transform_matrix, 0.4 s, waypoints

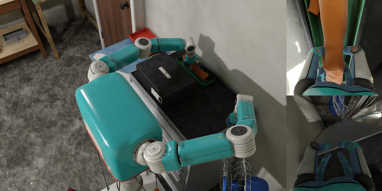R 523 -246 1065, 1 -1 -100, -37 93 -1, 28, tips 0 -20 123, 21 0 123, 0 21 123, -21 0 123. L 670 283 994, 24 1 -97, -67 -72 -17, 30, tips 0 24 123, 17 0 122, 0 -20 121, -22 0 121. Base. Camera -229 -694 2277, 30 56 -77, 86 -51 -4
right matrix: -0.930 -0.368 0.005 0.523 -0.368 0.930 -0.010 -0.246 -0.001 -0.012 -1.000 1.065; gripper: 0.028; thumb: 0.000 -0.020 0.123; index: 0.021 0.000 0.123; middle: 0.000 0.021 0.123; ring: -0.021 0.000 0.123
left matrix: 0.701 -0.672 0.239 0.670 -0.693 -0.721 0.006 0.283 0.168 -0.170 -0.971 0.994; gripper: 0.030; thumb: 0.000 0.024 0.123; index: 0.017 0.000 0.122; middle: 0.000 -0.020 0.121; ring: -0.022 0.000 0.121
base: 0.000 0.000 0.000

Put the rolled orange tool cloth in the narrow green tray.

right matrix: -0.930 -0.368 0.005 0.523 -0.368 0.930 -0.010 -0.246 -0.001 -0.011 -1.000 1.065; thumb: 0.000 -0.021 0.124; middle: 0.000 0.021 0.124
left matrix: 0.700 -0.672 0.240 0.678 -0.693 -0.720 0.007 0.283 0.169 -0.171 -0.971 0.983; gripper: 0.015; thumb: 0.000 0.019 0.121; index: 0.008 0.000 0.119; middle: 0.000 -0.016 0.120; ring: -0.018 0.000 0.120
